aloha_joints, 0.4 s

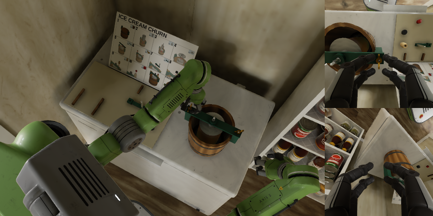R joints 18 -3 72 51 153 139 -23, 573 -244 277, 27 36 -89, -80 60 0, 22, tips 18 -19 147, 18 19 147, -18 19 147, -18 -19 147. L joints -10 14 65 35 118 150 51, 581 111 249, 0 0 -100, -22 97 0, 15, tips 19 16 147, 18 -16 147, -18 -15 146, -18 15 146. Torso joints 837. Base. Camera 97 -167 1370, 32 29 -90, 66 -75 0
[-0.173, 0.236, 1.138, 0.611, 2.055, 2.626, 0.882, 0.12, 0.019, 0.016, 0.147, 0.018, -0.016, 0.147, -0.018, -0.015, 0.146, -0.018, 0.015, 0.146, 0.314, -0.054, 1.257, 0.897, 2.678, 2.434, -0.403, 0.17, 0.018, -0.019, 0.147, 0.018, 0.019, 0.147, -0.018, 0.019, 0.147, -0.018, -0.019, 0.147, 0.837, 0.000, 0.000, 0.000]

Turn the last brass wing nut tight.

[-0.173, 0.214, 1.143, 0.592, 2.127, 2.540, 0.615, 0.00, 0.019, 0.007, 0.147, 0.018, -0.007, 0.147, -0.018, -0.009, 0.146, -0.018, 0.008, 0.146, 0.315, -0.054, 1.257, 0.897, 2.678, 2.434, -0.403, 0.17, 0.018, -0.019, 0.147, 0.018, 0.019, 0.147, -0.018, 0.019, 0.147, -0.018, -0.019, 0.147, 0.837, 0.000, 0.000, 0.000]
